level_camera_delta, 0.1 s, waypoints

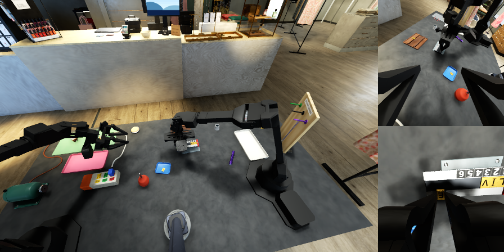R -47 620 421, 0 100 -5, 99 0 17, 11. L -280 471 365, 81 54 23, 41 -24 -88, 66. Camera 668, 0 73 68, 100 0 0

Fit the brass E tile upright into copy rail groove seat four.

R494492502500499500497 L500500500500500500500
